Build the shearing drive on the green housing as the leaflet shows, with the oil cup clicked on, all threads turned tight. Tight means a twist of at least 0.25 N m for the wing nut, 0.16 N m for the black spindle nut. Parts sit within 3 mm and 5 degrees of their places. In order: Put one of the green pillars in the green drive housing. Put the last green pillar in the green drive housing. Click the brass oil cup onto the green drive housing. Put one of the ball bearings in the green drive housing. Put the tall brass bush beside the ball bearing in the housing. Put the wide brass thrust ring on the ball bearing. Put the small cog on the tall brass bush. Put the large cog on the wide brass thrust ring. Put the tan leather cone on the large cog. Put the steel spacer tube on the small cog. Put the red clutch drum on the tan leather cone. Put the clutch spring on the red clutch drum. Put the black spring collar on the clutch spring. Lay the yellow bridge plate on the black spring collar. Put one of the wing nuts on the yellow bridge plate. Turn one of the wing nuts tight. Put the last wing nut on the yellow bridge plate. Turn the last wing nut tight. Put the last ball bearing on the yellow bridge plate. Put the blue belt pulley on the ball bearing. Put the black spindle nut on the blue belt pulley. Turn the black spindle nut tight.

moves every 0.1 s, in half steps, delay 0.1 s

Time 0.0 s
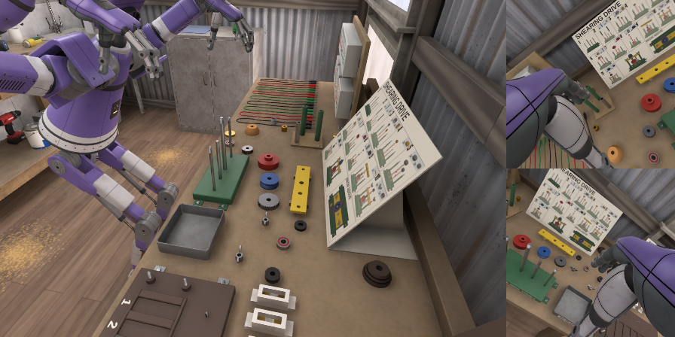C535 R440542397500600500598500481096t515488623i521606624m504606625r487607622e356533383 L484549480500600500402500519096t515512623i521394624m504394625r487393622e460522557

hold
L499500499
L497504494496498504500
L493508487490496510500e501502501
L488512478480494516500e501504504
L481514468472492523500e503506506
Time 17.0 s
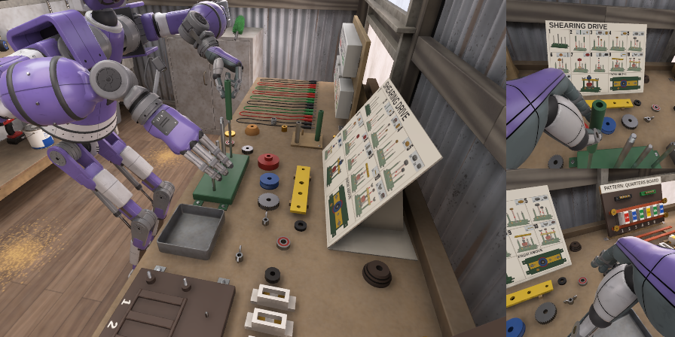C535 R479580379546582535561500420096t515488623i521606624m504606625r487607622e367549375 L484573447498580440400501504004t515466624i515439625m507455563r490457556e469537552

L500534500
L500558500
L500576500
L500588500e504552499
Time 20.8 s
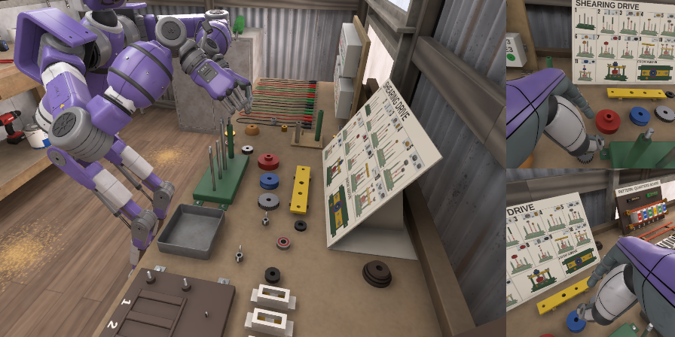C535 R495570419550582528548500412013t515527624i516566624m506544574r490540566e410573388 L493591465504580441400501496017t515475624i515431626m506456572r490460566e467546568

R500500500t499494502i499507502m500500502r500500501 L566448564501480501500e485470536
L567448566501478501500e485474533
L567448563501478501500e485472531
Rt500497500 L564454563501480501500e486474524
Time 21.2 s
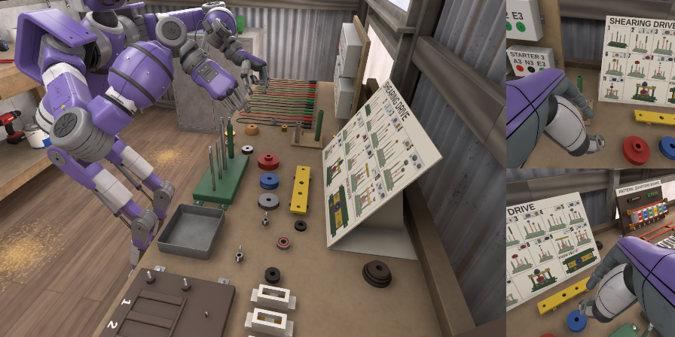C535 R495570419550582528548500413011t515528624i516566625m506543574r490540565e410573388 L507580478512581442402501481017t515475624i515431626m506456574r490460566e464540576

L555458553503482500500e491482520
L540468540503486500500e494490508
L522482521e497494503
L510492507e499496501
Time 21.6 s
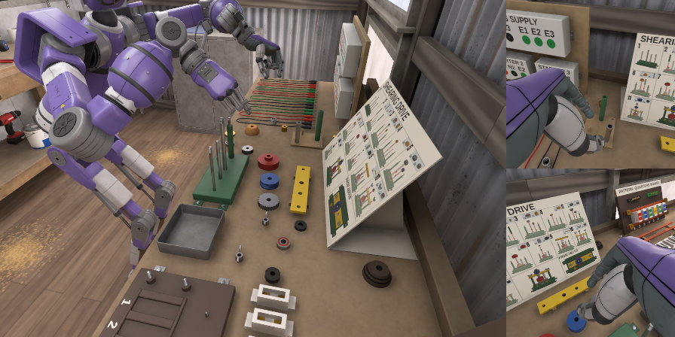C535 R495570419550582528548500413015t515525624i515568626m506544574r490540566e410573388 L519572490518582445405500469017t515475624i515431626m506456574r490460566e462536580

Le500500500
L500500500
hold
B504500500
B516501498
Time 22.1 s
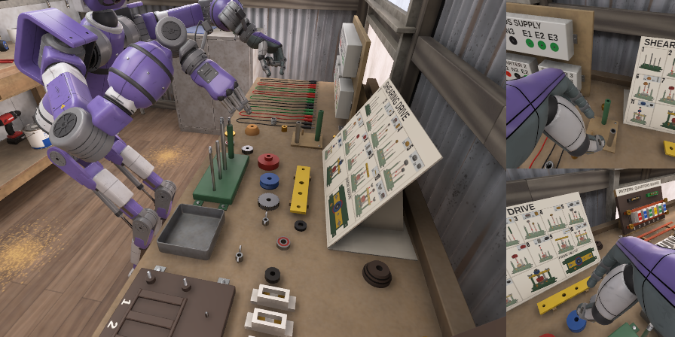C535 R495570419550582528548500413016t515525624i515568626m506544574r490540566e410573388 L520571491518582446405500468017t515475624i515431626m506456574r490460566e462536580

B533501497
B547501495
B552501495
B549501495
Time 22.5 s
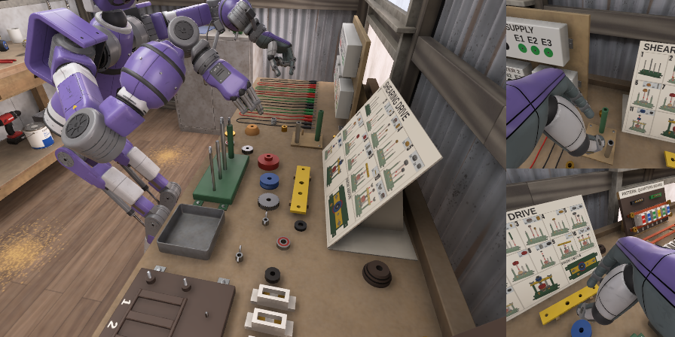C535 R506570416550582527548500412016t515525624i515568626m506544574r490540566e421573386 L531570488518582446405500469017t515475624i515431626m506456574r490460566e474536577

B537501497
B521501498
hold
hold
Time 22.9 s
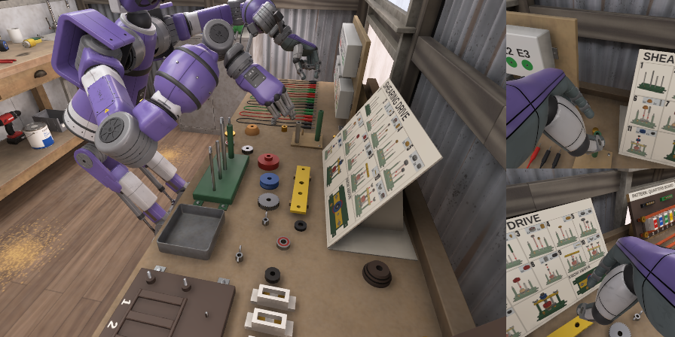C535 R522571412550582527547500412016t515525624i515568626m506544574r490540566e436573383 L548571483517582445405500470017t515475624i515431626m506456574r490460566e491536574

hold
hold
L504502499500498500500
hold
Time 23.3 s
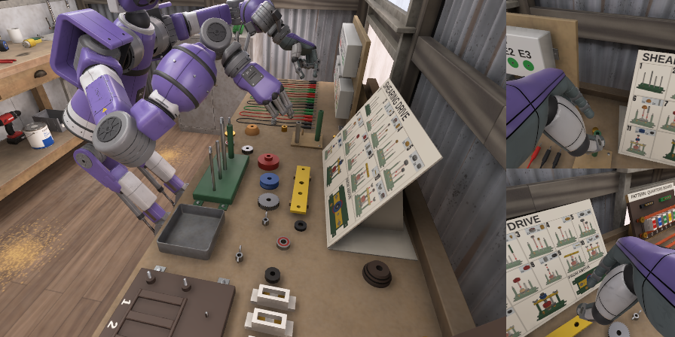C535 R520570412550582527547500412016t515525624i515568626m506544574r490540566e435573383 L546570483517582445405500470017t515475624i515431626m506456574r490460566e490536574

hold
hold
hold
R501502501 L500500503
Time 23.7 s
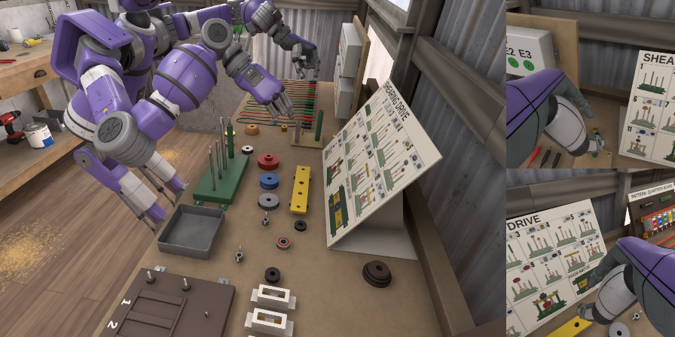C535 R521570412550582527547500412016t515525624i515568626m506544574r490540566e435573383 L546570483518582445405500469017t515475624i515431626m506456574r490460566e490536573

R507506513e507494502 L500500514
R515514530e515490505 L499500531500498500500
R528524556e533490515 L499500561500494500500
R538536576e547494527 L497500585500494500500
